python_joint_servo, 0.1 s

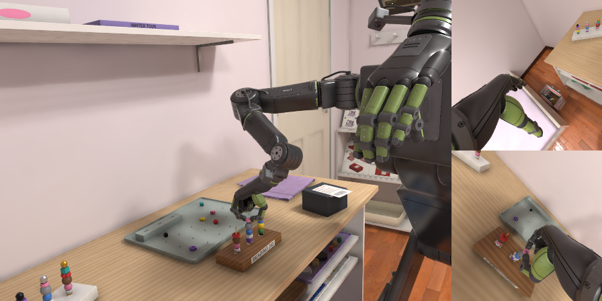R joints 87 46 -115 122 -133 98 -39, 413 -258 92, 2 -2 -100, 54 -84 3, 3, tips 18 33 106, 19 59 108, 6 45 64, -10 42 57, -22 41 52. L joints 81 42 -41 105 60 -110 43, 509 228 403, 0 0 -100, -100 0 0, 96, tips 15 12 123, 21 -106 124, 4 -106 125, -13 -107 122, -28 -104 102. Torso joints 443. Base. Camera 934 502 511, -51 -83 -22, -84 53 -7
right.servo_j([1.514, 0.805, -2.015, 2.132, -2.326, 1.705, -0.681])
right.gripper.move(0.003)
right.move_thumb(0.018, 0.033, 0.106)
right.move_index(0.019, 0.059, 0.108)
right.move_middle(0.006, 0.045, 0.064)
right.move_ring(-0.010, 0.042, 0.057)
right.move_little(-0.022, 0.041, 0.052)
left.servo_j([1.408, 0.728, -0.709, 1.831, 1.050, -1.920, 0.751])
left.gripper.move(0.096)
left.move_thumb(0.015, 0.012, 0.123)
left.move_index(0.021, -0.106, 0.124)
left.move_middle(0.004, -0.106, 0.125)
left.move_ring(-0.013, -0.107, 0.122)
left.move_little(-0.028, -0.104, 0.102)
torso.move(0.443)
base.move(0.000, 0.000, 0.000)

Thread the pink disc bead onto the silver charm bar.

right.gripper.move(0.001)
right.move_thumb(0.018, 0.034, 0.106)
right.move_index(0.018, 0.056, 0.106)
right.move_ring(-0.011, 0.042, 0.057)
right.move_little(-0.021, 0.041, 0.053)
